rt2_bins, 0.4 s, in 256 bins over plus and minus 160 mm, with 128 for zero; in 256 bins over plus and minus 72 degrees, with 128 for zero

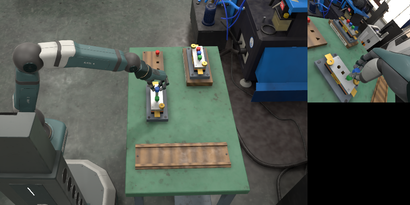R 247 -512 140, 0 1 -100, 31 -95 -1, 13, tips 15 33 125, 24 60 126, 6 62 125. Base. Camera -611 -500 1171, 60 0 -80, 1 -100 1

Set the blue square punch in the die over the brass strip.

0 131 127 128 132 129 128 255 128 128 128 128 128 128 128 128 128 128 128 128
